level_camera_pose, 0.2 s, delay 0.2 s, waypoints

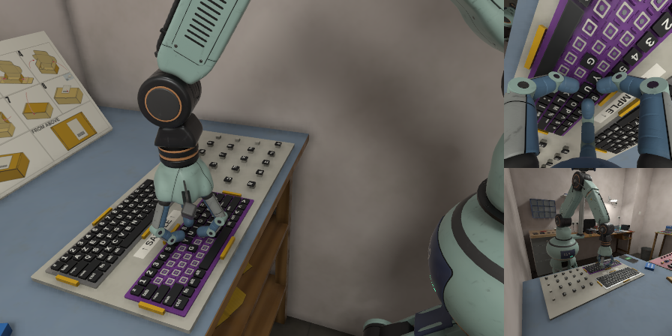R -117 420 477, -1 100 0, -97 0 26, 25, tips 0 -21 133, 18 10 132, -18 10 132. Base. Camera 435, -1 52 85, 100 2 0
R471605369499600500403500526025t500500500i500500500m500500500 B500500500

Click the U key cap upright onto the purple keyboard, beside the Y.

R471604370499600500404500527026t500501500
